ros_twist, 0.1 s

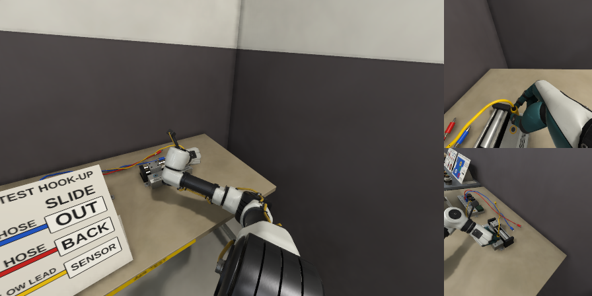R 454 -653 97, 63 -37 -68, -51 -86 0, 3, tips 15 34 124, 17 59 126, 7 45 63, -10 43 56, -22 42 51. Base. Head -67 29. Camera 61 -90 562, 30 -80 -52, -92 -38 6

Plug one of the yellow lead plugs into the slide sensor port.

twist: {linear: {x: 0.000, y: 0.000, z: 0.000}, angular: {x: 0.00, y: 0.00, z: 0.00}}
gripper: {position: 0.000}
thumb: {thumb_x: 0.000, thumb_y: 0.000, thumb_z: 0.000}
index: {index_x: 0.000, index_y: 0.000, index_z: 0.000}
middle: {middle_x: 0.000, middle_y: 0.000, middle_z: 0.000}
ring: {ring_x: 0.000, ring_y: 0.000, ring_z: 0.000}
little: {little_x: 0.000, little_y: 0.000, little_z: 0.000}
cmd_vel: {linear: {x: 0.000, y: 0.000}, angular: {z: 0.00}}
head: {pan: 0.00, tilt: 0.00}
